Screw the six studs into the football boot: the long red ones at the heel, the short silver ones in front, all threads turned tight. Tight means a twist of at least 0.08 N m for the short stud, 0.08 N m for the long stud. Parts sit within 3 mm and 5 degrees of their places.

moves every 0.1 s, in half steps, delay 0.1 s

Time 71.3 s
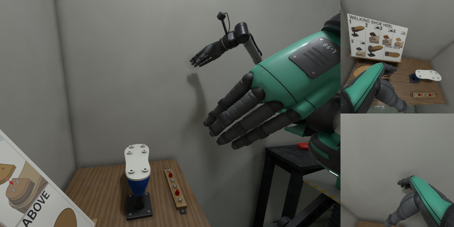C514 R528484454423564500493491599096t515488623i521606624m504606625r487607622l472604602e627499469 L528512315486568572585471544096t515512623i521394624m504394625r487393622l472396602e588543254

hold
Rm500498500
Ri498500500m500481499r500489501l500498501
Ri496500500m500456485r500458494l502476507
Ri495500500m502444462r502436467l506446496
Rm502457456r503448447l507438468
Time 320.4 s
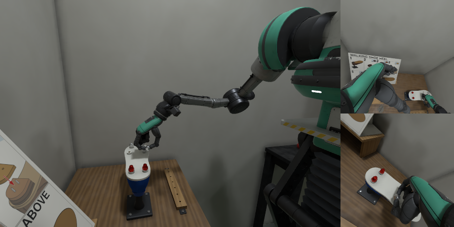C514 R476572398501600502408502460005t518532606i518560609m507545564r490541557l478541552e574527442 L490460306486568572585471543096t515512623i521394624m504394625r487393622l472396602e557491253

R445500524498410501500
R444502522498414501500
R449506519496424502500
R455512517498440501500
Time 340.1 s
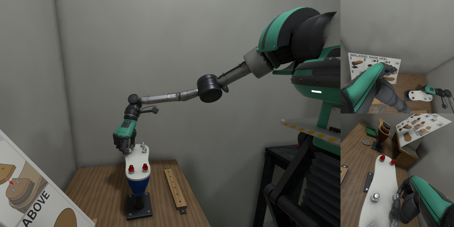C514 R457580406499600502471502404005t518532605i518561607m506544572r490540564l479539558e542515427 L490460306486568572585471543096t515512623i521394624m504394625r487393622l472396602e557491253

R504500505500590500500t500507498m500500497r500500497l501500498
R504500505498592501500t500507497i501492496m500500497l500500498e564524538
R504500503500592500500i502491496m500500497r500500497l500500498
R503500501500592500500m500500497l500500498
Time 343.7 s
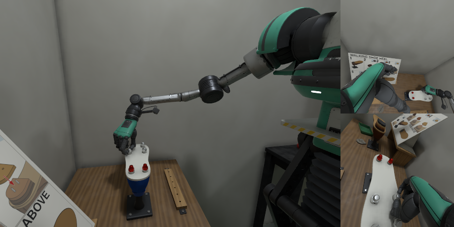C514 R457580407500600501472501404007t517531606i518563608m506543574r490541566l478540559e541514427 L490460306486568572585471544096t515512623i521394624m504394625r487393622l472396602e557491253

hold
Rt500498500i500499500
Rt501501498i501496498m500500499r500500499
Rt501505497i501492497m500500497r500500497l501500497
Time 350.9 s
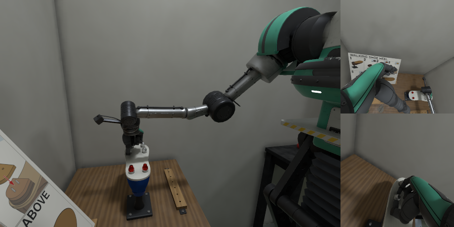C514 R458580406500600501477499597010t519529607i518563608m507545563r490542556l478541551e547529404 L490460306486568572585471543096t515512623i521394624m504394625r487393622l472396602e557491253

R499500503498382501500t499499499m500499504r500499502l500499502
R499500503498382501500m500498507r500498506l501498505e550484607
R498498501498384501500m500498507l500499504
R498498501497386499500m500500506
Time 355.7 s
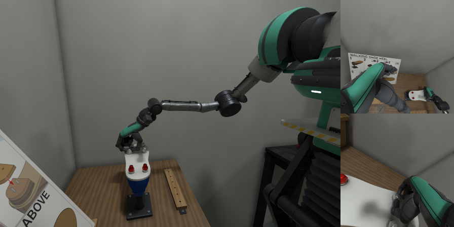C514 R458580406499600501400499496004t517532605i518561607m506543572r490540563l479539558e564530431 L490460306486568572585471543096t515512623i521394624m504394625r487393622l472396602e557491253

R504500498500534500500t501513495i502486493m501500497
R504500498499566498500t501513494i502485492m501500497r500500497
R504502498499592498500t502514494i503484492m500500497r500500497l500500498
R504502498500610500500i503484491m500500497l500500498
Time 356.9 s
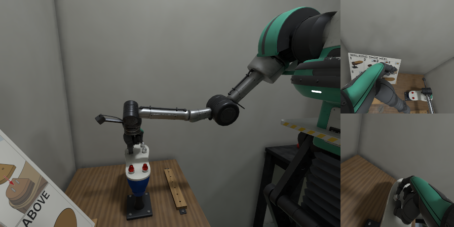C514 R458579406499600501483499598004t512533606i519561609m506545563r490542556l478541551e547530398 L490460306486568572585471543096t515512623i521394624m504394625r487393622l472396602e557491253

Rt502498500i503501500
Rt501497500i501502500
Rt501496500i501503500
Rt501494502i499506500m500499503r500499502l501500502
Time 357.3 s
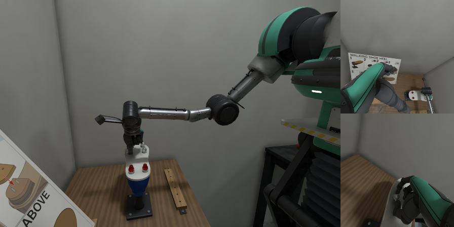C514 R458580406500600501483499599006t513532606i522562609m506544564r491541557l478540552e547530398 L490460306486568572585471543096t515512623i521394624m504394625r487393622l472396602e557491253

Rt503496500i498504499m500500506r500498503l500500502
Rt503498500i497502499m500499507r499499505l501499505
Ri497500499m500500506l500499504
Rm500500505l500500503
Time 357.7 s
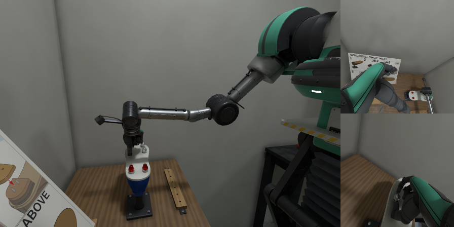C514 R458580406500600501483499599014t516526606i520567608m506543569r491539560l478540554e547530398 L490460306486568572585471543096t515512623i521394624m504394625r487393622l472396602e557491253

Rt501500500i498500500m500501503r500500502l500500502
Rr500500502
Rr500500502l500500502
Rr500500502
R502498499t500499500i500501500
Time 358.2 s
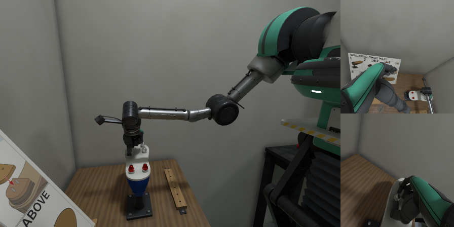C514 R458580406500600501483499599014t517526606i518567608m506544574r490540564l478539559e547530398 L490460306486568572585471543096t515512623i521394624m504394625r487393622l472396602e557491253

R502488499r500501501
R500478500l501499500
R500462500501500502500
R504448500505496502500t499497500i499503500
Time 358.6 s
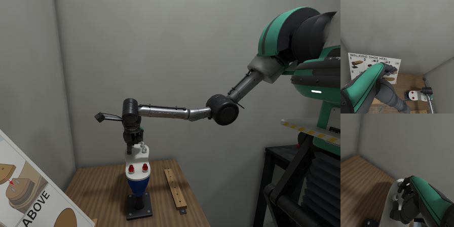C514 R458577406500600501483499599015t517526606i518568608m506544574r490540566l479539559e547530398 L490460306486568572585471543096t515512623i521394624m504394625r487393622l472396602e557491253

R515438499520482504500t499492501i499509500
R527436496533468509500t498488505i498514505
R539442493542460514500t498485513i498517514e553530557
R548450495546456518500t499485516i499512516
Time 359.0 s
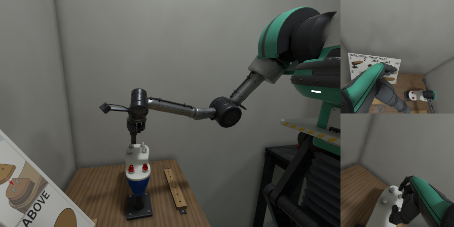C514 R462563406493598518468481593030t516516609i516579611m506544574r490540566l479539559e552533402 L490460306486568572585471543096t515512623i521394624m504394625r487393622l472396602e557491253

R555460494549452524500t502489512
R558466493546450527500i500504504
R561470494540452530500t501499501
R562472495537456531500t499499500
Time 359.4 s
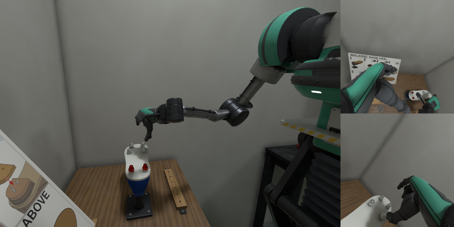C514 R473554405465584542446445564049t517503624i515590625m506544574r490540566l479539559e567538420 L490460306486568572585471543096t515512623i521394624m504394625r487393622l472396602e557491253

R557476495529464528500t498499500
R547480496519472522500e540466567
R531484496511482515500e524472546
R521490497506490508500
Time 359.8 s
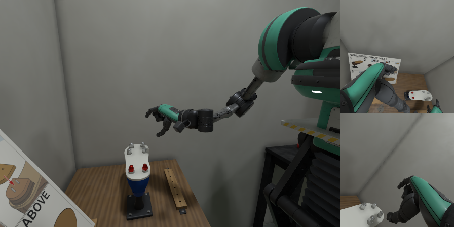C514 R484548404440566544446425538050t515502624i515592625m506544574r490540566l479539559e580532438 L490460306486568572585471543096t515512623i521394624m504394625r487393622l472396602e557491253

R510496498
R504498498501498502500
R500500500
hold
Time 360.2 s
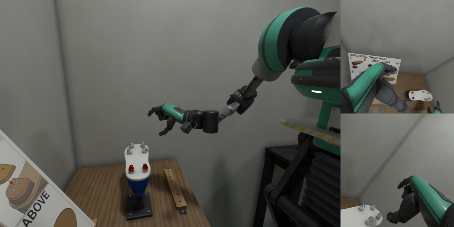C514 R485547403436564543447423535050t515502624i515592625m506544574r490540566l479539559e582530441 L490460306486568572585471543096t515512623i521394624m504394625r487393622l472396602e557491253

hold
hold
hold
hold
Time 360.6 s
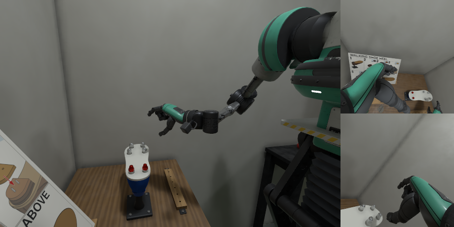C514 R485547404437564543447423535050t515502624i515592625m506544574r490540566l479539559e582530441 L490460306486568572585471543096t515512623i521394624m504394625r487393622l472396602e557491253

hold
hold
hold
hold
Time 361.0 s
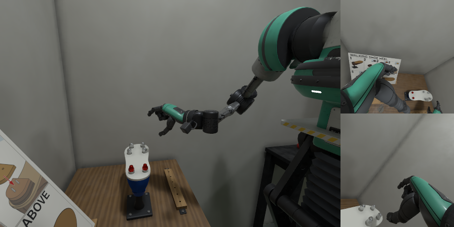C514 R485547404437564543447423535050t515502624i515592625m506544574r490540566l479539559e582530441 L490460306486568572585471543096t515512623i521394624m504394625r487393622l472396602e557491253

done
